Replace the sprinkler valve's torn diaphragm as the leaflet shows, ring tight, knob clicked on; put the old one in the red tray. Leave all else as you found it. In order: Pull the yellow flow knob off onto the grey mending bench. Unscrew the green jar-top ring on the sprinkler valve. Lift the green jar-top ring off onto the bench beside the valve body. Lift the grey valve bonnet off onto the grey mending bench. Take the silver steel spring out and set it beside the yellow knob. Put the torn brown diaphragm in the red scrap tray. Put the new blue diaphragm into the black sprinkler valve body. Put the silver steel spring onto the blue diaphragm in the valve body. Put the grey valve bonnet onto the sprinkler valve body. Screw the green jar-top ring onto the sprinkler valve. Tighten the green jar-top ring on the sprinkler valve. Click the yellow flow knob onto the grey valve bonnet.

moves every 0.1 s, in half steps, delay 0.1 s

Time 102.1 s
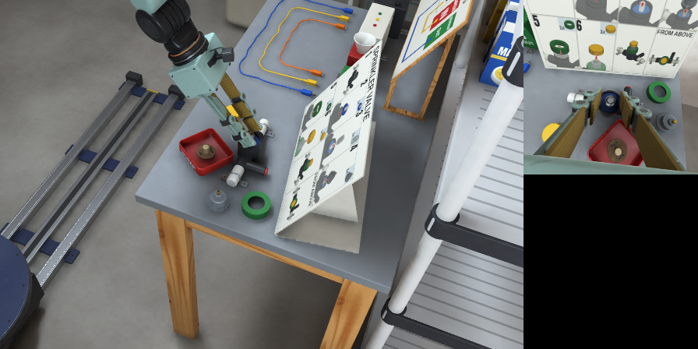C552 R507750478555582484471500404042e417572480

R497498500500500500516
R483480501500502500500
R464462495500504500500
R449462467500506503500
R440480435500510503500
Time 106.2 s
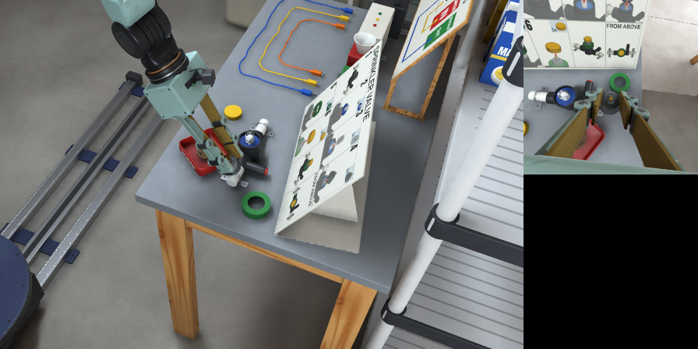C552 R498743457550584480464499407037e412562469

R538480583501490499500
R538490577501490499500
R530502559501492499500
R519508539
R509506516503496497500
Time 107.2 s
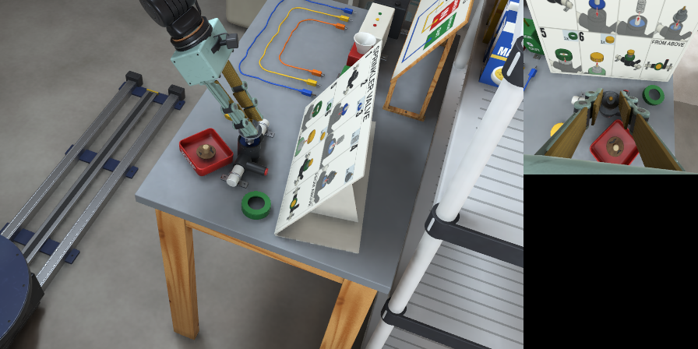C552 R507741478552584485471500404037e412565478

R499520501
R500524500
R499524499
R500524500
R500522500
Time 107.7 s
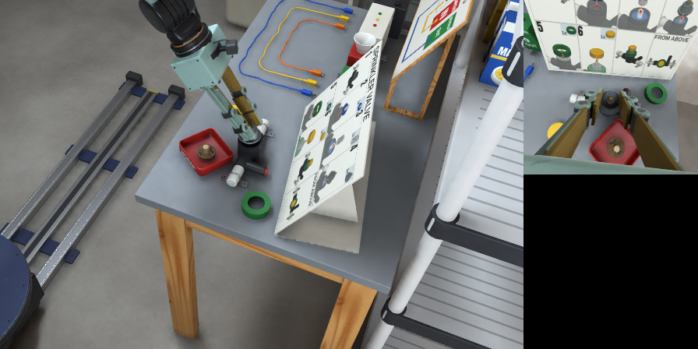C552 R507746478552584484471500404037e415568479

R500512500
hold
hold
R500502500500500500521
hold
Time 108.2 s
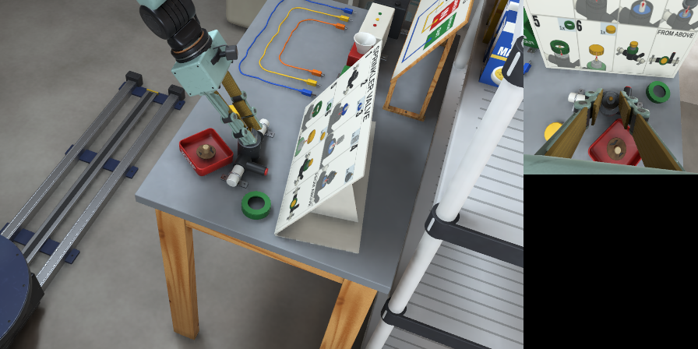C552 R507749478552584485472500404038e416570479

hold
hold
hold
hold
R492486500500500503500
R478462504500500506500
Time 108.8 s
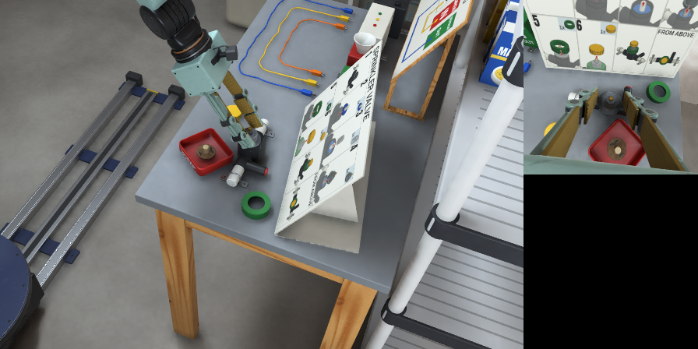C552 R507749478552584485471500404058e416569479

R472452502503500508500
R480466490503500511500
R487480478503500511500
R487482478503500511500
R487478478503502511500
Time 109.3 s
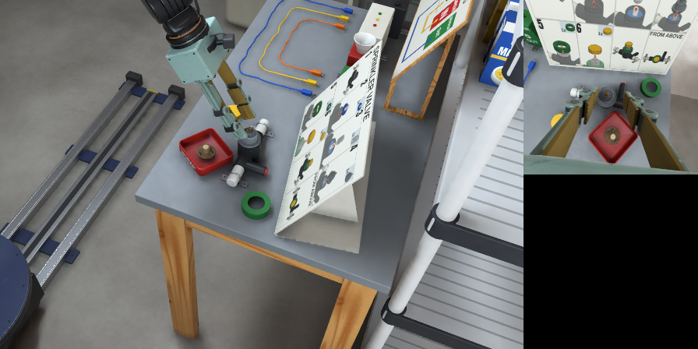C552 R502740476546588487472500404058e409560474

R493484478503502511500
R497494476502500510500
R503502473502500510500
R506506473502500510500
R506504473502500510500
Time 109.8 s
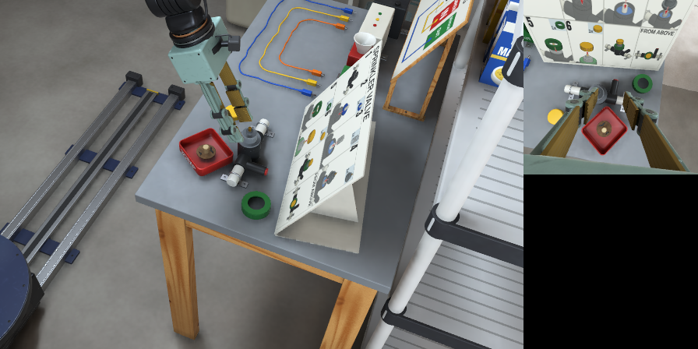C552 R501737469537592488471500404058e409558467

R506504473502500510500
R506506473503500508500
R506506473503500508500
R508508467503500511500
R515514460505500515500
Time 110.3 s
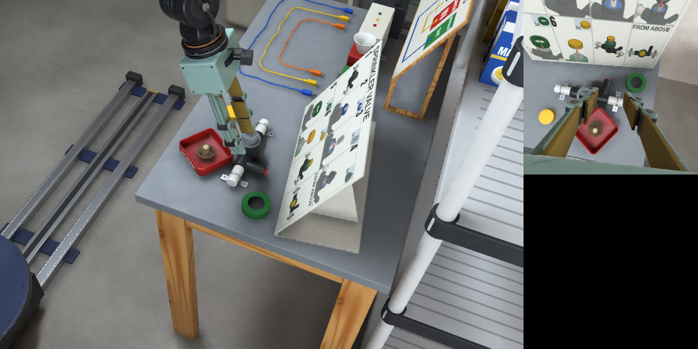C552 R503738462529595491471500404058e413561460

R517520454507500517500
R517520454507500517500
R520528445507500519530
R530542430507500525500
R530548430508500524500
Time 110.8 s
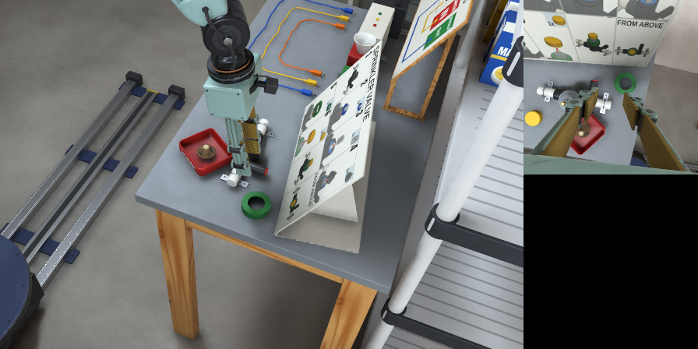C552 R508744448511599496471499404059e423574447

R521542449507500517500
R511526472502500507500
R507514490500500500500
hold
hold
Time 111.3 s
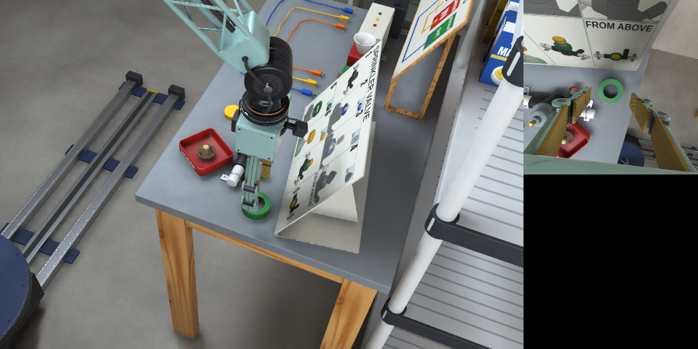C552 R512752438499600501471500404088e429584441

hold
hold
hold
R500524500
R500548500
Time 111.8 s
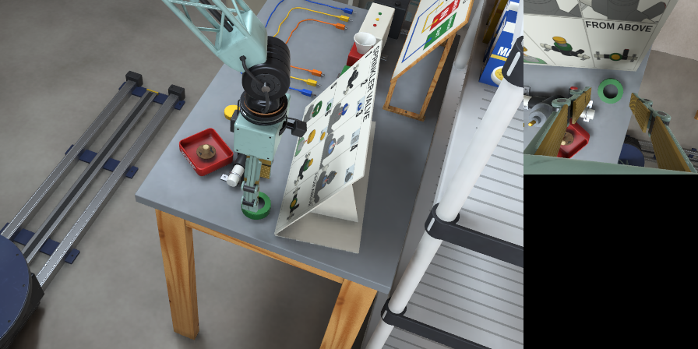C552 R512753438500600500471500404088e430585441

R500560500
R500552500
R500540500
R501528501
R499512501
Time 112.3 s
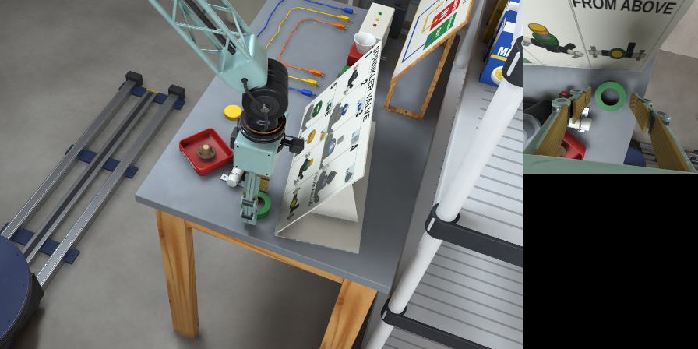C552 R512766438500600500471500404088e434594441

hold
hold
R500498500500500500467
hold
hold
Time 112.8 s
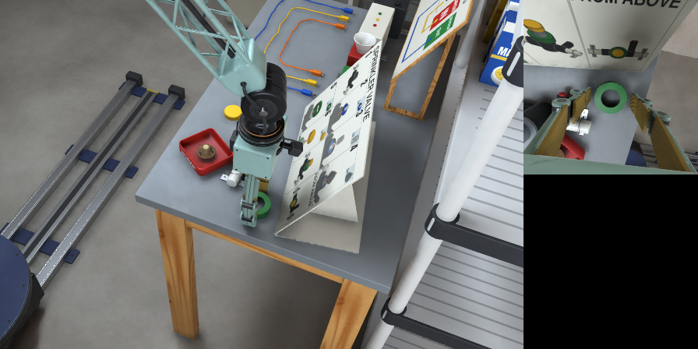C552 R512767438500600500471500404088e434594441

hold
hold
hold
hold
hold
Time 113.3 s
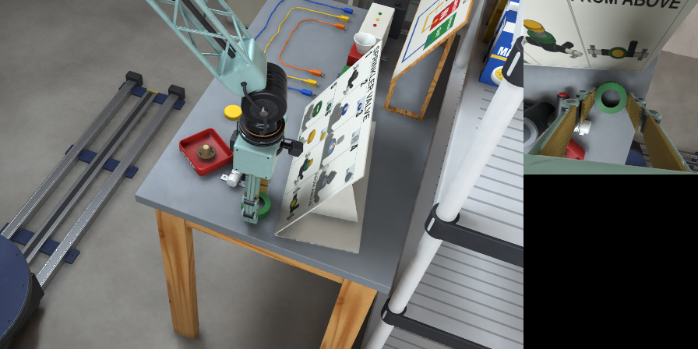C552 R512767438500600500471500404067e434594441

R500472503500498500500
R499444510500496500500
R496420529500494500500
R495416547499492501500
R492422566499490504500
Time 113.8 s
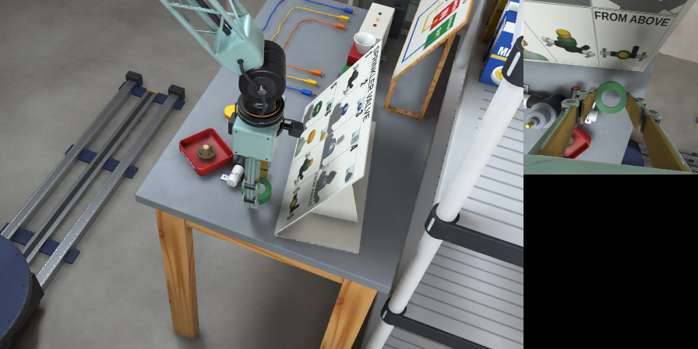C552 R512752444502600500475500403067e428582445

R490432577500490503500
R490446585500490503500
R489452593500490503500
R491468594501490501500
R491482591501490501500
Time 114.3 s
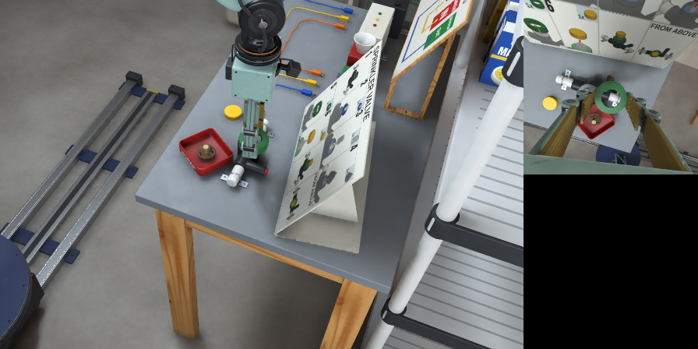C552 R509738465501600499484499401067e423574457

R492502568
R496520540501496501500
R499518516
hold
R499498499
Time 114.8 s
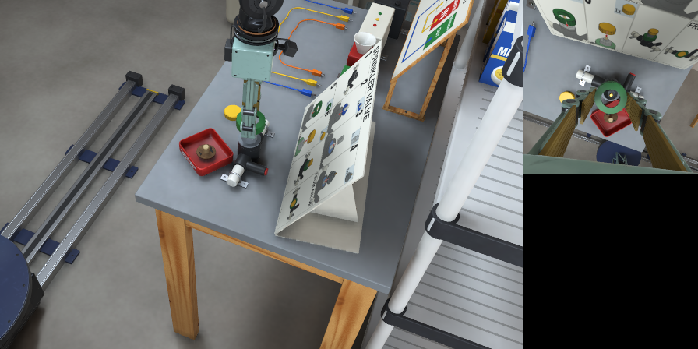C552 R508739478500600499488499401067e422575466

R500502497503500500500
hold
R500498500
hold
hold
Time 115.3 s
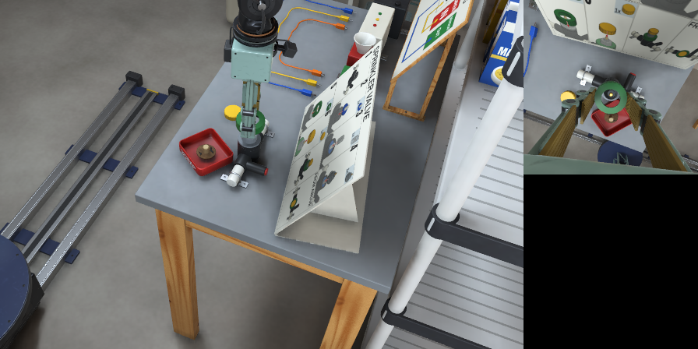C552 R508739478500600500488500401067e422574465

R501514499
R501530499
R503538500
R500534500
R500532500
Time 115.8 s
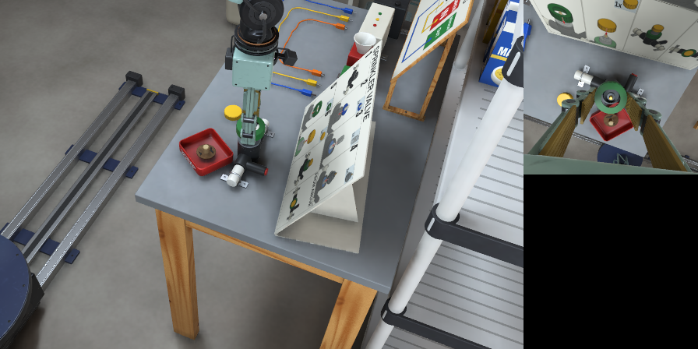C552 R508746478499600500488500401067e425579466

R499532501
R500532500
R499528499
R500518500
hold
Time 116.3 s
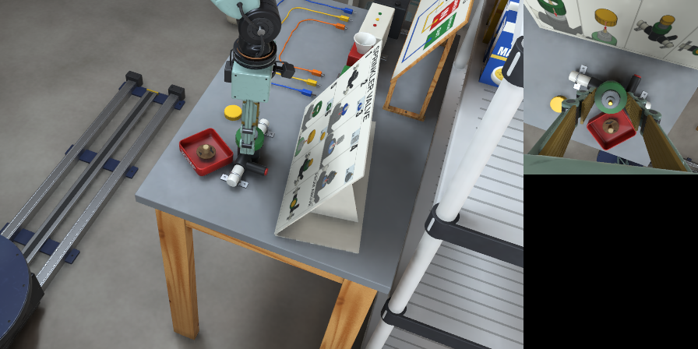C552 R508753478500600500488500401067e427583466

hold
R500506500499516499500
R501506499499536499500
R501508499500556500500
R501508499500572500500
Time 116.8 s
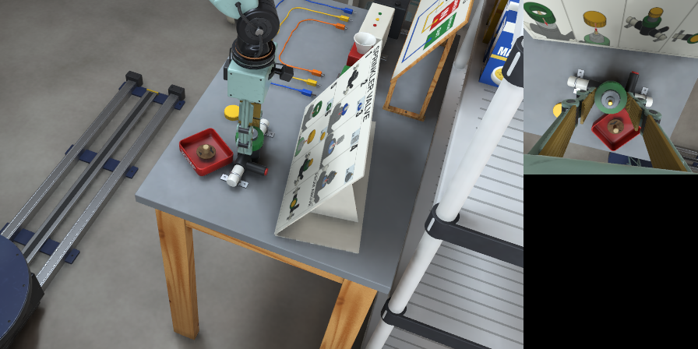C552 R508753478500600500464500407067e427583466

R501506499500580500500
R501506499500582500500
R501506499500582500500
R501506499500582500500
R500506497500582500500
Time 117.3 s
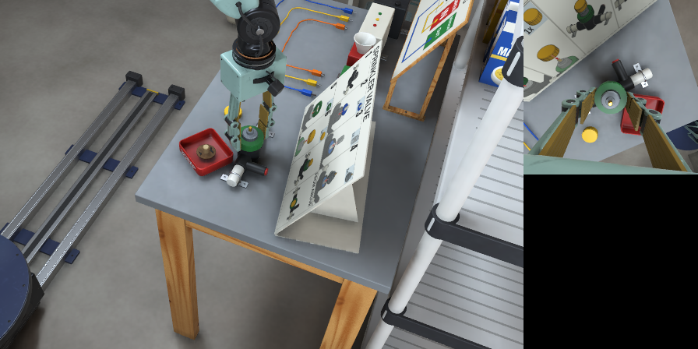C552 R508753478500600500409500459067e427583466

R500506497500580500500
R500506497500580500500
R500506497500582500500
R500506497500582500500
R498506496500582500500
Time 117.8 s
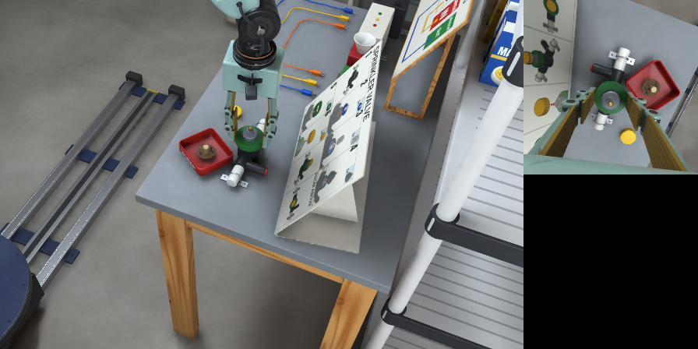C552 R508753478500600500406500535067e428583466

R498506496500582500500
R497506497500582500500
R497506497500580500500
R497504497500580500500
R497504497500582500500
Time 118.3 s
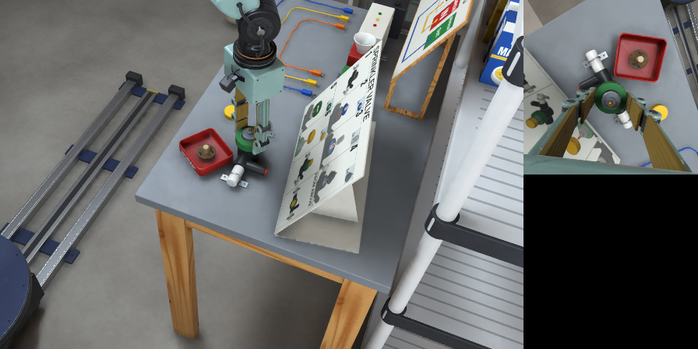C552 R508754478500600500458500591067e427583466

R497504497500582500500
R497504497500580500500
R497504497501582501500
R496504499501582501500
R497504500501580501500
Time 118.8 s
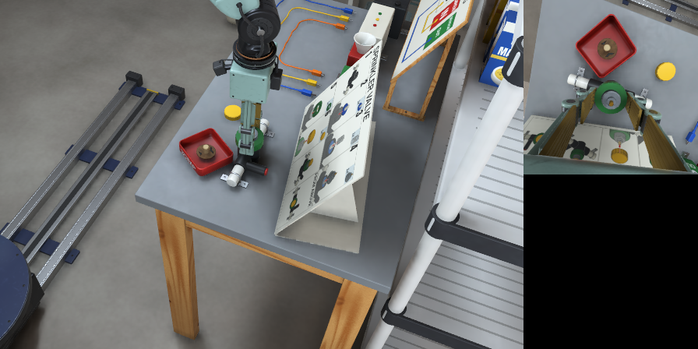C552 R508754478501600500535500594067e427583466

R497504500501580501500
R497504500500582500500
R497504500500582500500
R497504500503582500500
R497504500503582500500
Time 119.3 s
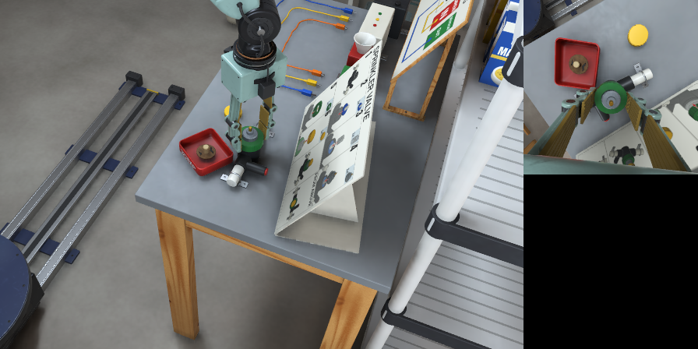C552 R508754478500600499591500542067e428583466

R497504500501580499500
R499504501501580499500
R499502501501582499500
R499502501501582499500
R499502501501582499500
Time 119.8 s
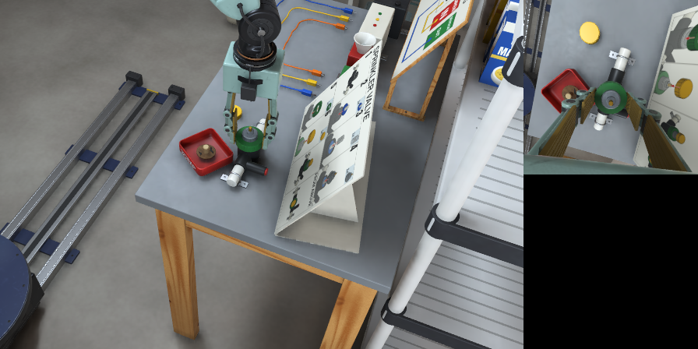C552 R508754478500600500594500466067e428584466

R500502500501580499500
R500502500501580499500
R500502500500578500500
R501502501500564500500
R500502500500542500500
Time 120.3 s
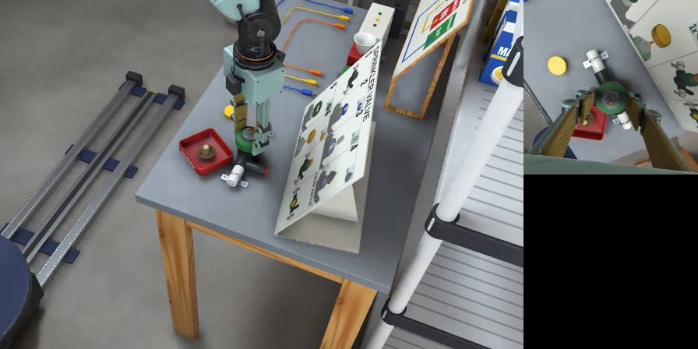C552 R508754478500600500548500412067e428584466

R500502500500522500500
hold
hold
R500502500500500500513
hold
hold
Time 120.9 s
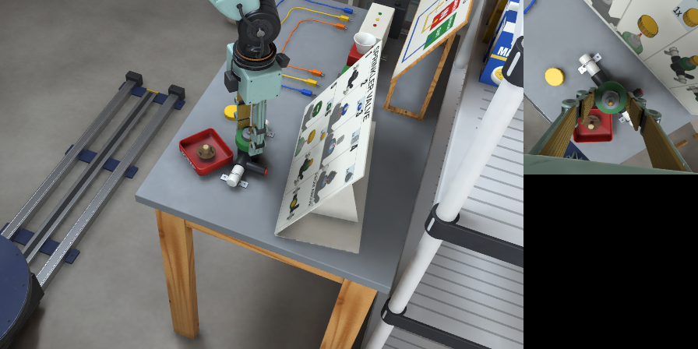C552 R508754478500600500539500408069e428584466

hold
R500498500500498500500
R500500500500484500500
R500500500500466500500
R500500500500444500500
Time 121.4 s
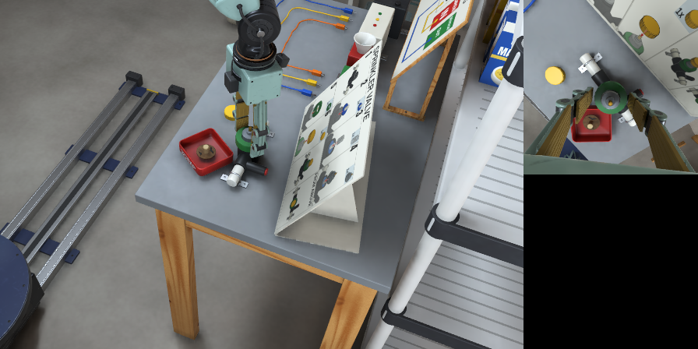C552 R508754478500600500547500412080e428584466

R500500500500428500500
R500500500500422500500
R500500500500420500500
R500500500500420500500
R500500500500420500500
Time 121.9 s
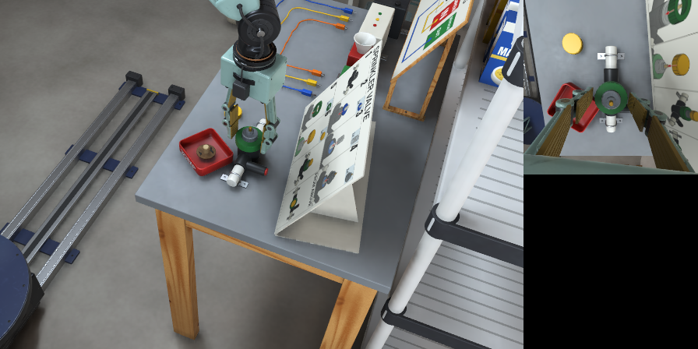C552 R508754478500600500593500464080e428584466

R500500500500420500500
R500500500500422500500
R500500500500420500500
R500500500500420500500
R500500500500420500500
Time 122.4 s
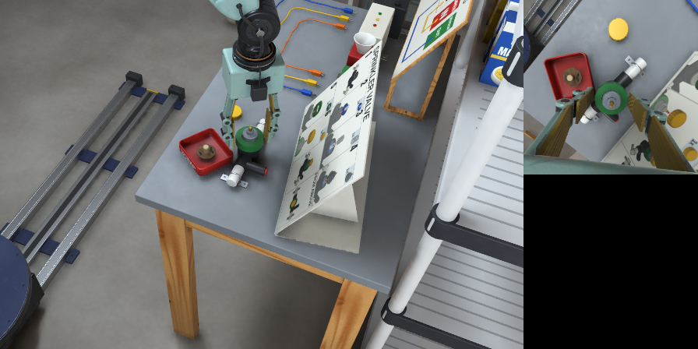C552 R508754478500600500591500541080e428584466

R500500500500420500500
R500500500500422500500
R500500500500422500500
R500500500500420500500
R500500500500420500500
